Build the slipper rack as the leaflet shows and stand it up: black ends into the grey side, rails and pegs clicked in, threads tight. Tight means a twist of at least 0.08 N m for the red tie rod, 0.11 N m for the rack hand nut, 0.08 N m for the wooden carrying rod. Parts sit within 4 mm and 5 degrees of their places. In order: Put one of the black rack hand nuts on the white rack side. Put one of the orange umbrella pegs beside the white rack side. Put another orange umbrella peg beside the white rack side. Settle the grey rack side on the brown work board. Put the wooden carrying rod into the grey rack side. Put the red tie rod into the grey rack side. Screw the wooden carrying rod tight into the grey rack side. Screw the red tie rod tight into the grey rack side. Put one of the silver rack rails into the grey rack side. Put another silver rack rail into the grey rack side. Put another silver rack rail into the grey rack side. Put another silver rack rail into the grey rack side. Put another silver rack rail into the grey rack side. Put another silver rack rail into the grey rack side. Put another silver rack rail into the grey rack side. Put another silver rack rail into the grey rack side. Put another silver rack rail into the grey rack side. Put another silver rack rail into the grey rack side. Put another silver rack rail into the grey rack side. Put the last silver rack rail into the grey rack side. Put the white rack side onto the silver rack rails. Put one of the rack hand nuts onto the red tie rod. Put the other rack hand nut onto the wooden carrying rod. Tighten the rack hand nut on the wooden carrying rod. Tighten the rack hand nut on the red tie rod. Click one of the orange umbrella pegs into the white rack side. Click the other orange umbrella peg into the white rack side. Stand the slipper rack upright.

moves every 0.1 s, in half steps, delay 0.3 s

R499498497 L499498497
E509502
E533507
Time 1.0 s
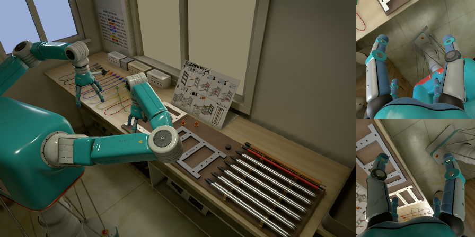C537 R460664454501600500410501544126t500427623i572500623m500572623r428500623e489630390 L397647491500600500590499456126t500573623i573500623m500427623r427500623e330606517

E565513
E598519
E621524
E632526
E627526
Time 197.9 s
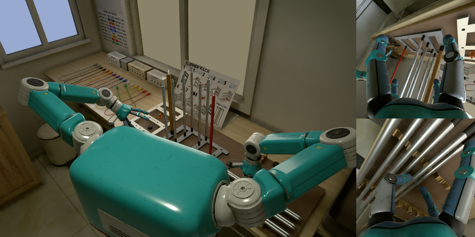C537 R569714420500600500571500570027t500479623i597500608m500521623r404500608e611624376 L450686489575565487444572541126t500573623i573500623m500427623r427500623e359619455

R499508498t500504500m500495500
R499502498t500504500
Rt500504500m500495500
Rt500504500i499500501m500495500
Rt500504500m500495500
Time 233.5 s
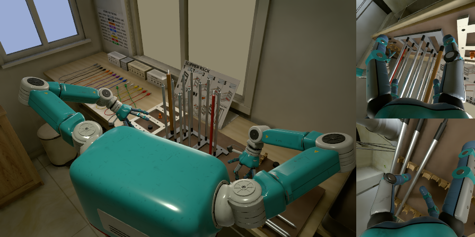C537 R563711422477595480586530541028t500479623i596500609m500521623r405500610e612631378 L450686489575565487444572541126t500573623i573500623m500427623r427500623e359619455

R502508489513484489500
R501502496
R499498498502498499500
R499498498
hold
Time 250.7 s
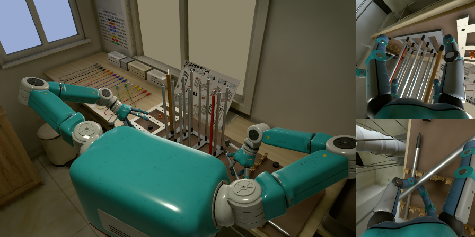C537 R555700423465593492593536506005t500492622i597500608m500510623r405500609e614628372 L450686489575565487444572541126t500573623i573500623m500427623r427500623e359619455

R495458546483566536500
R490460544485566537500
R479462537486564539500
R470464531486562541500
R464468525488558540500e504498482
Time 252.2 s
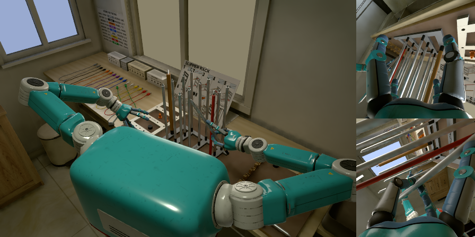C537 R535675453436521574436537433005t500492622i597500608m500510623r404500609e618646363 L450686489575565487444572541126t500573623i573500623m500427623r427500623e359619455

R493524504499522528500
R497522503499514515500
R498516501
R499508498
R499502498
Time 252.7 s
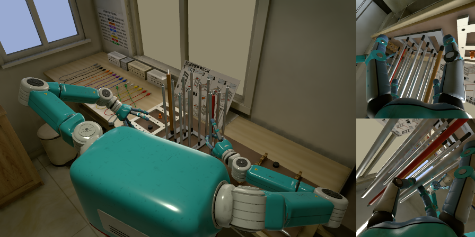C537 R531681455458501591410502457005t500492622i597500608m500510623r404500609e611675362 L450686489575565487444572541126t500573623i573500623m500427623r427500623e359619455

R499500498500500500500
hold
hold
R500498500
hold
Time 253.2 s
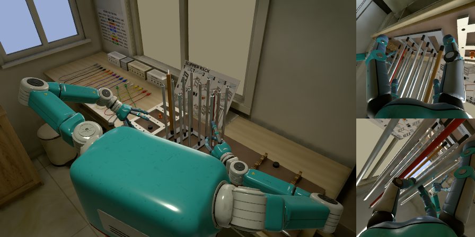C537 R531683455460500592408500460005t500492622i597500608m500510623r404500609e609679361 L450686489575565487444572541126t500573623i573500623m500427623r427500623e359619455

hold
hold
R489502510e493502515
R478504522e485506530
R479504524e484510529
R487506517e487510519
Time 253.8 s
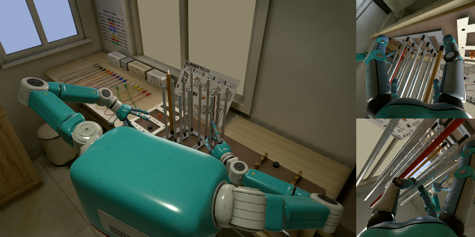C537 R531684455460500592408500460005t500492622i597500608m500510623r404500609e609679361 L450686489575565487444572541126t500573623i573500623m500427623r427500623e359619455

R494504506e492508509
R496504499e496506501
R499506498e497506497
R499508498e496508495
R499508498e496510495
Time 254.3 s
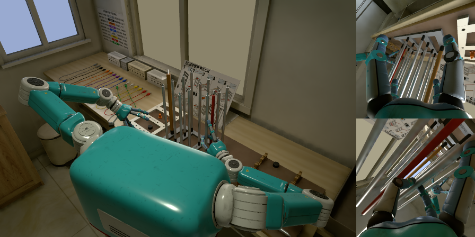C537 R527685460460500592408500460005t500492622i597500608m500510623r404500609e606682367 L450686489575565487444572541126t500573623i573500623m500427623r427500623e359619455

R500508500e496510495
R500504500e497506497
Re499502498
hold
hold
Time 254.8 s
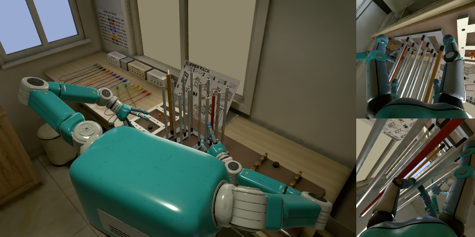C537 R527688460460500592408500460005t500492622i597500608m500510623r404500609e605684366 L450686489575565487444572541126t500573623i573500623m500427623r427500623e359619455

R499504498
R499510498
R499514498
R500518500
R500522500
R499524503r505500504
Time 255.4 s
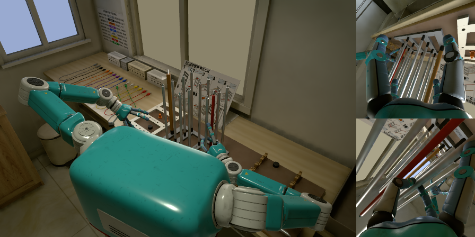C537 R527689460460500592408500460005t500492622i597500608m500510623r404500609e604685365 L450686489575565487444572541126t500573623i573500623m500427623r427500623e359619455

hold
Rt500520486i496500503m500470477r504500503
R501516502t500507496i499500501m500488494r502500502
R500510500t500499500i501500500m500501500r501500501
R500502500t500498500m500502500
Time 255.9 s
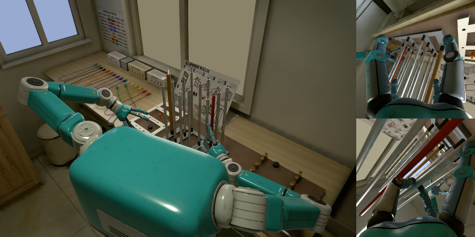C537 R527689460460500592408501460005t500492622i596500608m500510623r403500608e604685365 L450686489575565487444572541126t500573623i573500623m500427623r427500623e359619455

R499492498t500497500m500503500
R506490487501500502500t500496499i499500500m500504499
R514492474498502505500t500494500m500505499
R526496466486504513500
R535496467474506522500i503500497m500503500e531458473
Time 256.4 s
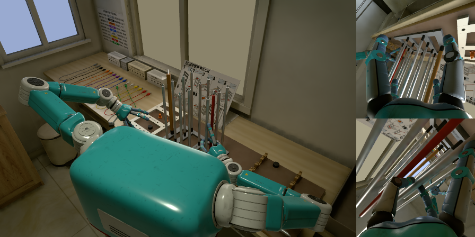C537 R527690460460501592408500460010t500489623i597500608m500513624r402500607e604685365 L450686489575565487444572541126t500573623i573500623m500427623r427500623e359619455

R543498477460512531500i503500497e535442484
R549504488450518538500e532436495
R549510494445522542500i503500497e528434503
R546516497445526542500e523438507
R542520494446530540500
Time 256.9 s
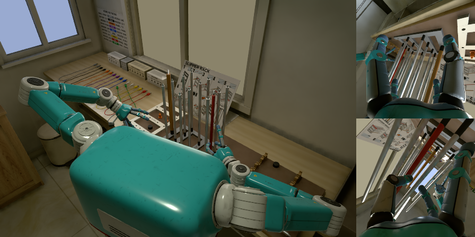C537 R536690453464513592408478467021t500483623i594500610m500517623r404500608e611677358 L450686489575565487444572541126t500573623i573500623m500427623r427500623e359619455

R539522489445534538500t500496500m500503500
R534522482446538535500
R530522477448542533500t500497500m500503500
R526520470449546530500
R521518463450548528500e501478516
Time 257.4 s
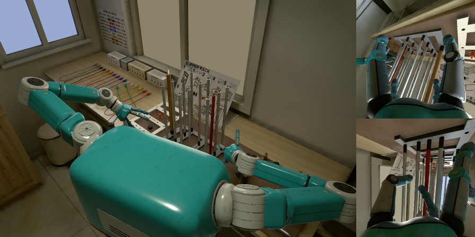C537 R548695451477549584423438514022t500482623i594500610m500518623r404500608e616661360 L450686489575565487444572541126t500573623i573500623m500427623r427500623e359619455

R517518456452550527500e498482518
R513520451453554524500
R509520446455558524500
R508518444457560521500
R505520439458562519500
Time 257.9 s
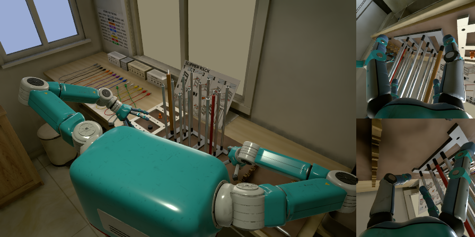C537 R556702441491579560461442571028t500479623i594500610m500521623r404500608e616655364 L450686489575565487444572541126t500573623i573500623m500427623r427500623e359619455

R501522434459566516500
R498524431461568515500e496514501
R494526432462566513500e497514499
R493526437466560512500
R494522445470552510500
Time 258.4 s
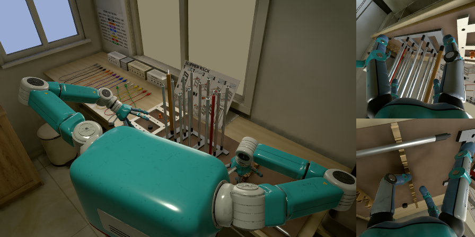C537 R558709424500597526521475594028t500479623i594500610m500521623r404500608e615658366 L450686489575565487444572541126t500573623i573500623m500427623r427500623e359619455

R497514461479538505500
R497508478488522502500
R497504491494510502500
R499500496
hold
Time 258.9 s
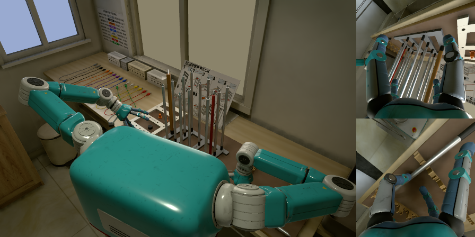C537 R557716408496600497568505573028t500479623i594500610m500521623r404500608e615662364 L450686489575565487444572541126t500573623i573500623m500427623r427500623e359619455

hold
hold
hold
hold
R500506500
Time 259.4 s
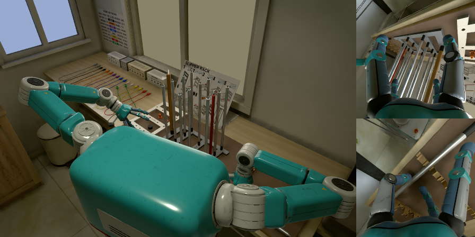C537 R557717407495600495571507570028t500479623i594500610m500521623r404500608e615662363 L450686489575565487444572541126t500573623i573500623m500427623r427500623e359619455

R498516501
R498528501500498500500
R500534500
R499528498
R499520498t500504500i502500498m500496500
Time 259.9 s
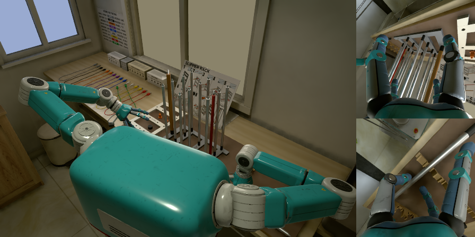C537 R557719407495600495571507570028t500479623i594500610m500521623r404500608e615663363 L450686489575565487444572541126t500573623i573500623m500427623r427500623e359619455

hold
Rt500504500m500495500
R499500498t500505500m500495500
Rm500495500
Rt500504500m500495500
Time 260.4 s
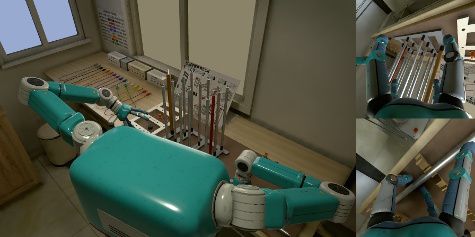C537 R557725407495600495570507571022t500482623i595500610m500518623r403500608e614667362 L450686489575565487444572541126t500573623i573500623m500427623r427500623e359619455

Rt500505500m500495500
Rm500495500
Rt500505500m500497500
Rt500505497i501500499m500491495r501500501
Rt500515489i499500501m500476483r504500504
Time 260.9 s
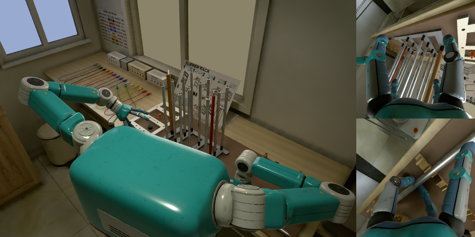C537 R557725407495600495570507571010t500488623i595500610m500512624r403500608e614667362 L450686489575565487444572541126t500573623i573500623m500427623r427500623e359619455

Rt500524481i496500503m500465470r505500504
R500498500t500525480i494500505m500465468
R500488500t500525481i492500506m500465468
R500478500i491500507
R500468500
R499464498i491500507
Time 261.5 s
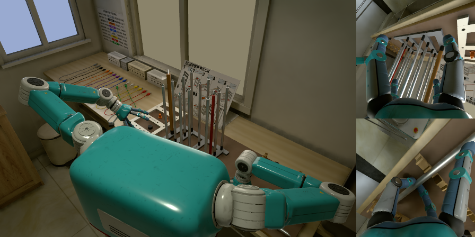C537 R557725407495600495570507571005t500491622i595500610m500510623r403500608e614667362 L450686489575565487444572541126t500573623i573500623m500427623r427500623e359619455

R499468498
R500476500
R500486500
hold
R499496498
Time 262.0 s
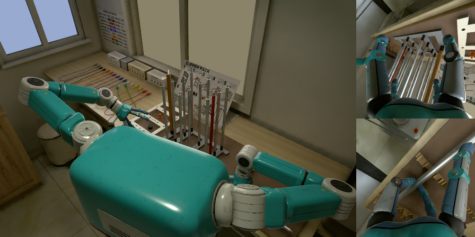C537 R557718407495600495570507571005t500491622i594500611m500510623r402500607e615663363 L450686489575565487444572541126t500573623i573500623m500427623r427500623e359619455

hold
R499496503502498499500
R500490519509486495500
R500482538519472487500
R500476557530460481500
R499474570535452480500
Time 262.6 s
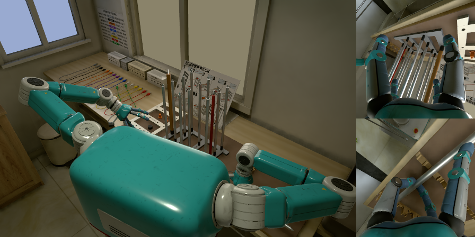C537 R557717407495600495570507571005t500491622i593500611m500510623r402500607e615662363 L450686489575565487444572541126t500573623i573500623m500427623r427500623e359619455

R498474575538448476500
R496474575542446475500
R493476572542446475500
R490478569542448473500e496492514
R488478563543452473500e498496507
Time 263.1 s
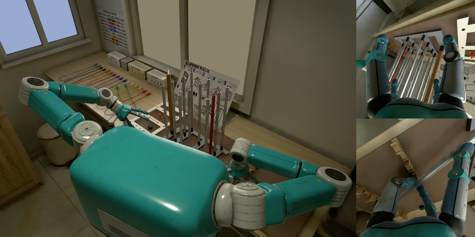C537 R557711424508597524536475590005t500491622i593500611m500510623r402500607e613660372 L450686489575565487444572541126t500573623i573500623m500427623r427500623e359619455

R486476558543452473500
R483476550543454473500
R481474543545456470500
R477472533544458468500
R473470526546458467500
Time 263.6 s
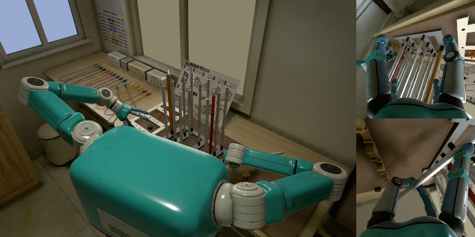C537 R554705444509576564482438576005t500491622i593500611m500510623r402500607e612658374 L450686489575565487444572541126t500573623i573500623m500427623r427500623e359619455

R469468515548460467500
R466466505547462465500e501516485
R461464496548462460500e501512489
R455462492549462458500
R446464485546464455500
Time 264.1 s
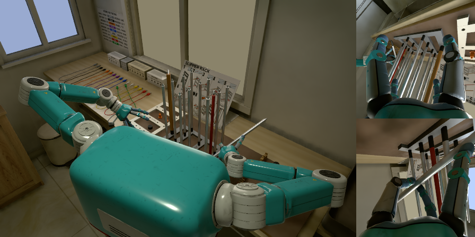C537 R547697454494542591438427529005t500491622i593500611m500510623r402500607e612663371 L450686489575565487444572541126t500573623i573500623m500427623r427500623e359619455

R439464481546466450500
R431464483544466449500
R429466490536468450500e491478541
R440474497526474457500
R454482503518480466500
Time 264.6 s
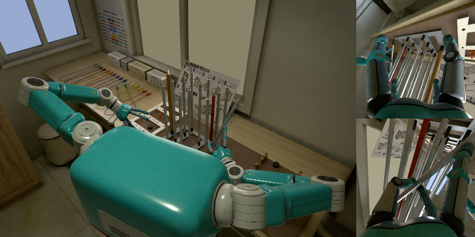C537 R533687451470507595412459475005t500491622i593500611m500510623r402500607e612667370 L450686489575565487444572541126t500573623i573500623m500427623r427500623e359619455

R473496501510488480500
R487504500
R496506499
R500502500
hold
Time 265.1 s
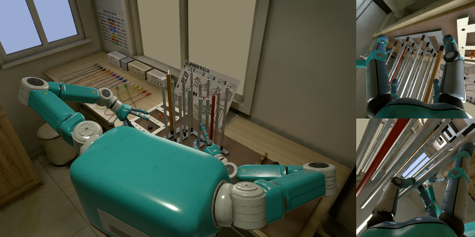C537 R518682450451500587413500451005t500491622i593500611m500510623r402500607e609661379 L450686489575565487444572541126t500573623i573500623m500427623r427500623e359619455

hold
R499498498
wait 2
R499506498499500498500
R499512496497500497500
R499510498
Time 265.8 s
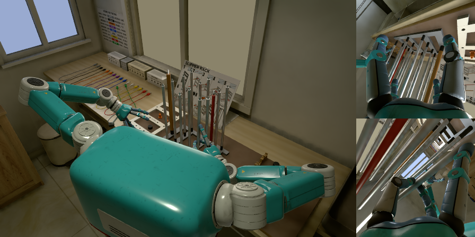C537 R518683450450500587413500450005t500491622i593500611m500510623r402500607e609662379 L450686489575565487444572541126t500573623i573500623m500427623r427500623e359619455

R499506498
R499508498
R500508500
R500508500
R499508498
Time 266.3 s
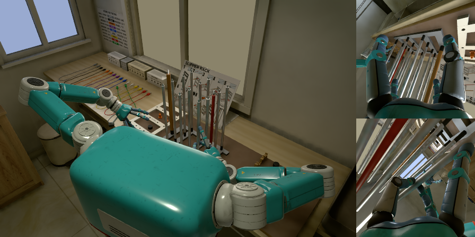C537 R518686450450502587413500450005t500491622i593500611m500510623r402500607e608664379 L450686489575565487444572541126t500573623i573500623m500427623r427500623e359619455

hold
hold
hold
R499504498 L499502504510518499500t500492500i491500500m500509500r509500500
R499510498e498506501 L502506512520538497500t500488500i488500500m500512500r512500500
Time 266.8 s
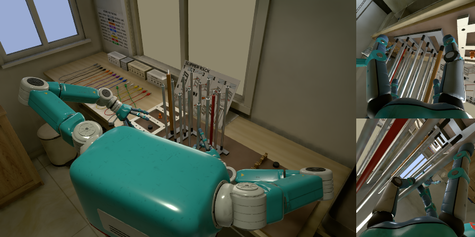C537 R518688450451502587413500451005t500491622i593500611m500510623r402500607e608666378 L450686489575565487444572541126t500573623i573500623m500427623r427500623e359619455

R500514500e498506501 L503510520528554497500i488500500r511500500
R500518500 L505514526534566495500t500491499i489500499m500510499r510500499
R500520500 L503516528537572490500t500494500i489500500m500510500r511500500
R501522497 L503518528538576487500t500494500i488500500m500511500r511500500
R501524497 L503518528538576487500t500495500i488500500m500511500r512500500
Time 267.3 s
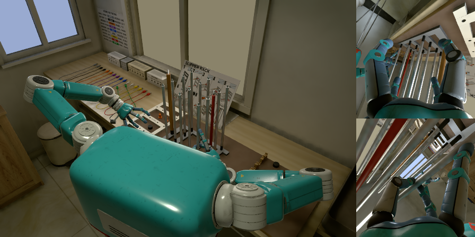C537 R518689450450501587413501450005t500491622i593500611m500510623r402500607e608666379 L450688491571567477459566563111t500562624i562500623m500438624r438500624e364619461

R501522497t500520487i496500503m500472478r504500503 L504518530538576487500t500494500i488500500m500511500r512500500
R499516498t500507496i498500501m500489494r501500501 L503520533535576486500t500493500i495500500m500510500r510500500
R499508498t500499500i501500499m500501500r500500501 L503522533535580484500t500492500i495500500m500505500r505500500
R500500500t500498500m500502500 L505520534535580484500t500491500i497500500m500504500r503500500
R501492497t500497499m500503499 L503518533534578482500t500499500i499500500m500501500e555516530
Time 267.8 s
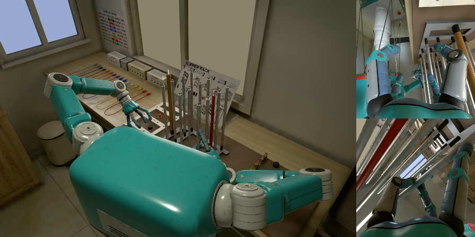C537 R518690450450502587413501450006t500490622i592500612m500510623r402500606e608666379 L451693499554572457522537590087t500553623i546500623m500452623r453500623e377624474

R506490487t500497499m500503499r500500499 L503518533532578483500t500494500i486500498m500514498r514500498
R513494477t500495500i502500499m500505500r499500499 L503518535532580483500t500497500i499500500m500501500r501500500
R527496468t500497501i504500497r499500499 L503520535530580483500t500490499i488500498m500512498r512500498
R540496463t500495501m500506501e526484447 L503518535530580483500t500498500i505500501m500495501r494500501
R554492465t500490500i504500496m500511500e531472437 L504518537528580484500
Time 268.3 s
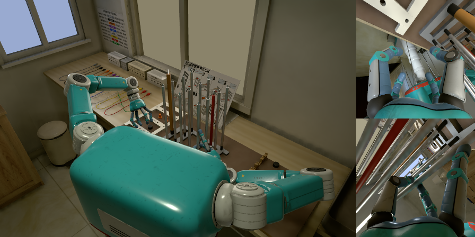C537 R519690449451502587413500451013t500486622i591500613m500513623r403500608e608666377 L451699508530582450584503555072t500545624i540500623m500460623r460500623e391630483

R567492469r500500499e531466424 L505518539526580485500i507500501m500493501
R575490472t500493500e529462416 L505520539526582485500m500496500r496500500
R576490476i502500498e523460418 L505518540526584485500
R565492480i502500498r497500498 L504518543526584485500
R550492485i502500498 L504518543525582485500
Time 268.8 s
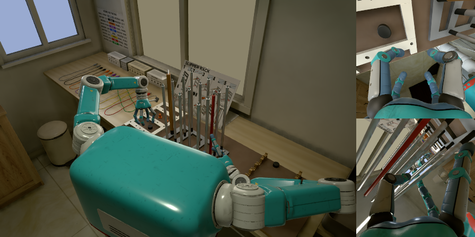C537 R531689440451502587413500451033t500476623i594500611m500523623r404500609e616660362 L452706519508592461597483480065t500540624i539500623m500461624r461500624e403635487

R527494493r497500497 L505520545525584487500
R508496497i504500496r499500499 L507518544523582488500e508506499
L505516539522574490500e504502501
L503512533518562492500
L501508523513542494500
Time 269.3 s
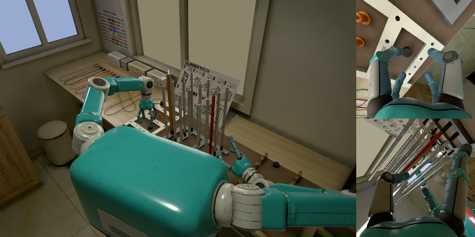C537 R547687436451502587413500451040t500474623i592500612m500527623r404500608e619652346 L453712531498599484549487414067t500540624i541500623m500459623r459500623e408638488

L502504512508524497500
L501500504504512499500
hold
hold
hold
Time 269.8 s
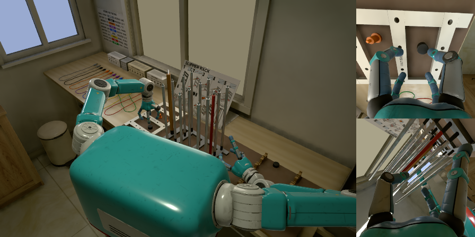C537 R547687436451502587413500451040t500474623i592500612m500527623r403500608e619652346 L454715540500600500501500400068t500540624i541500623m500459623r459500623e409640488

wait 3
Rt500497501i503500497m500502501r502500501
Rt500487504i498500502m500513504r507500506
Rt500472504i489500507m500530504r515500511
Rt500461500i483500510m500539500r520500513
Rt500468497i483500509m500535497r519500511
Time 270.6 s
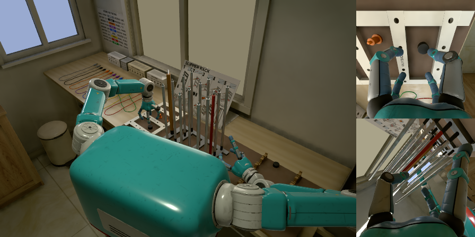C537 R547687436451501587413500451042t500472624i592500612m500528623r405500609e619652346 L454716540500600500500500400068t500540624i541500623m500459623r459500623e409640488

hold
Rt500490497m500511497
hold
Rr501500500
Rt500499500
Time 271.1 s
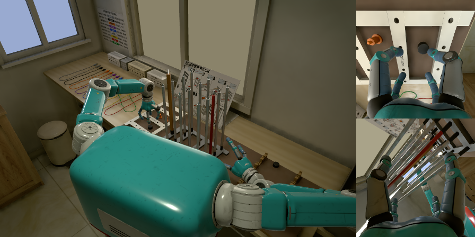C537 R547687436451501587413500451126t500431624i574500623m500570624r426500623e619652346 L454716540500600500500500400068t500540624i541500623m500459623r459500623e409640488

B504500500
B515500500
B524500500
B524500500
R500498500 B514500500
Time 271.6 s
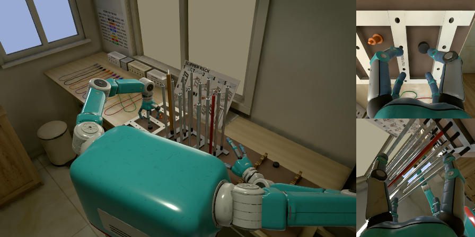C537 R547686437451501587413500451126t500427623i573500623m500573623r428500623e620652347 L455715541500600500500500400068t500540624i541500623m500459623r459500623e409640489

hold
hold
hold
hold
L500498500
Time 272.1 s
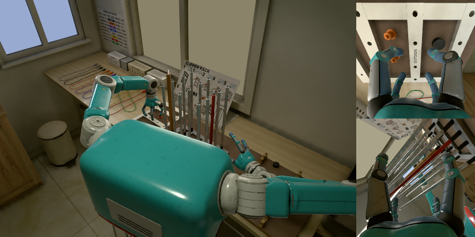C537 R551686444451501587413500451126t500427623i573500623m500573623r428500623e624652354 L459715548500600500500500400068t500540624i541500623m500459623r459500623e413640496

hold
hold
hold
hold
L499504498
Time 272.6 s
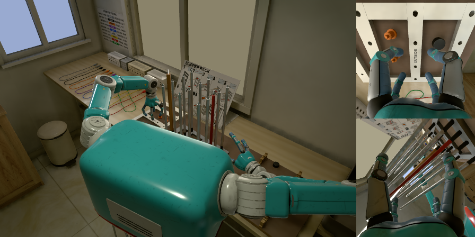C537 R551687444451501587413500451126t500427623i573500623m500573623r428500623e624652354 L459715548500600500500500400068t500540624i541500623m500459623r459500623e413640496

L500512500
L500524500
L500530500
L500530500
L500528500
